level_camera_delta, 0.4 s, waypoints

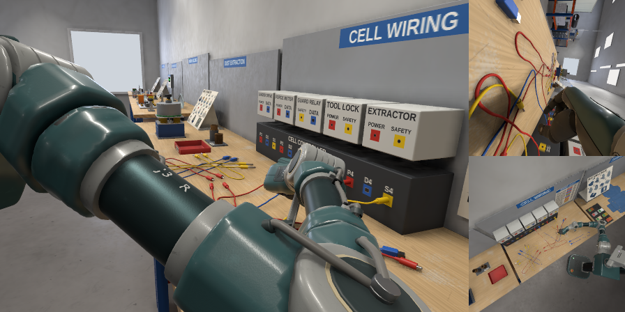R 138 264 654, 49 57 66, -78 -5 62, 10, tips 14 29 125, 15 65 126, 6 43 73, -10 41 66, -21 39 60. Base. Camera 339, 0 25 97, 100 -1 0

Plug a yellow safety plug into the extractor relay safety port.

R476511485491488501499t500500500i500500500m500500500r500500500l500500500 B500500500
